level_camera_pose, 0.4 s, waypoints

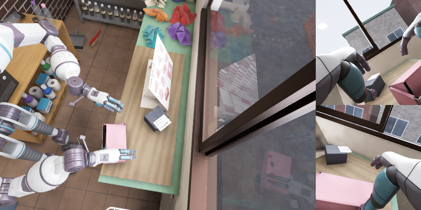R -108 1012 194, 25 93 27, 97 -23 -9, 119, tips 23 -26 146, 30 143 146, 6 145 146. L -144 965 426, 67 71 -24, -67 71 22, 60, tips 21 -18 153, 30 -98 154, 6 -99 154. Base. Camera 1949, 10 90 43, 99 -11 0
R473753298525593527597477491119t500500500i500500500m500500500 L464741357567571476433571522060t500500500i500500500m500500500 B500500500

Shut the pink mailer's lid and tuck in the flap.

R483754305503600503600497491119t499478484m500498501 L464742357567571476433571522060
